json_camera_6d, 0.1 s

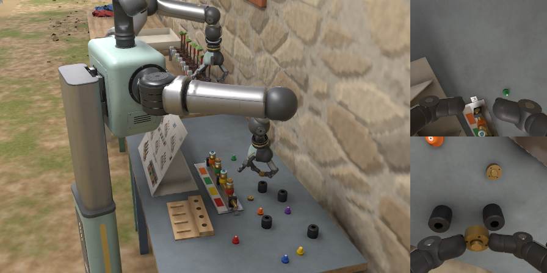R 217 144 1684, 12 79 60, -79 -29 54, 18, tips 0 -20 129, 23 88 141, 0 16 130, -23 78 145. L 40 -254 2042, 1 89 45, 99 6 -14, 24, tips 0 22 129, 23 -102 129, 0 -20 130, -23 -102 129. Base. Camera 1006, 0 -89 -45
{"right": {"position": [0.217, 0.144, 1.684], "rotation": [-0.605, 0.542, -0.583, -0.787, -0.294, 0.542], "gripper": 0.018, "thumb": [0.000, -0.020, 0.129], "index": [0.023, 0.088, 0.141], "middle": [0.000, 0.016, 0.130], "ring": [-0.023, 0.078, 0.145]}, "left": {"position": [0.040, -0.254, 2.042], "rotation": [0.155, -0.446, 0.881, 0.988, 0.059, -0.144], "gripper": 0.024, "thumb": [0.000, 0.022, 0.129], "index": [0.023, -0.102, 0.129], "middle": [0.000, -0.020, 0.130], "ring": [-0.023, -0.102, 0.129]}, "base": [0.000, 0.000, 0.000]}

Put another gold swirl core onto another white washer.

{"right": {"position": [0.175, 0.124, 1.706], "rotation": [-0.536, 0.568, -0.624, -0.838, -0.268, 0.476], "gripper": 0.004, "thumb": [0.000, -0.015, 0.126], "index": [0.023, 0.089, 0.140], "middle": [0.000, 0.009, 0.127], "ring": [-0.023, 0.078, 0.145]}, "left": {"position": [0.040, -0.254, 2.043], "rotation": [0.155, -0.446, 0.882, 0.988, 0.060, -0.143], "gripper": 0.024, "thumb": [0.000, 0.022, 0.128], "index": [0.023, -0.102, 0.129], "middle": [0.000, -0.020, 0.130], "ring": [-0.023, -0.102, 0.129]}, "base": [0.000, 0.000, 0.000]}
